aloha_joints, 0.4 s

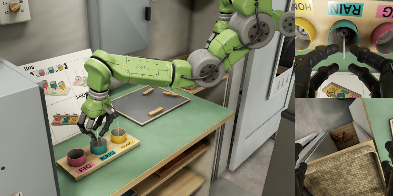R joints -8 -40 92 57 126 140 55, 426 -151 209, 0 0 -100, 20 98 0, 126, tips 18 -74 147, 18 74 147, -18 74 147, -18 -74 147. L joints 62 -11 46 65 45 -111 -103, 324 563 84, 21 5 -98, -21 98 1, 15, tips 18 16 147, 18 -16 147, -18 -16 147, -18 16 147. Torso joints 810. Base. Camera -443 909 624, 72 -53 -45, -59 -81 1
[1.074, -0.190, 0.795, 1.134, 0.791, -1.939, -1.793, 0.12, 0.018, 0.016, 0.147, 0.018, -0.016, 0.147, -0.018, -0.016, 0.147, -0.018, 0.016, 0.147, -0.135, -0.694, 1.610, 0.989, 2.194, 2.448, 0.960, 1.00, 0.018, -0.074, 0.147, 0.018, 0.074, 0.147, -0.018, 0.074, 0.147, -0.018, -0.074, 0.147, 0.810, 0.000, 0.000, 0.000]

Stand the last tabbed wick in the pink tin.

[1.055, -0.236, 0.896, 1.165, 0.852, -2.058, -1.698, 0.15, 0.018, 0.018, 0.147, 0.018, -0.018, 0.147, -0.018, -0.018, 0.147, -0.018, 0.018, 0.147, -0.134, -0.694, 1.610, 0.989, 2.195, 2.448, 0.959, 1.00, 0.018, -0.074, 0.147, 0.018, 0.074, 0.147, -0.018, 0.074, 0.147, -0.018, -0.074, 0.147, 0.810, 0.000, 0.000, 0.000]
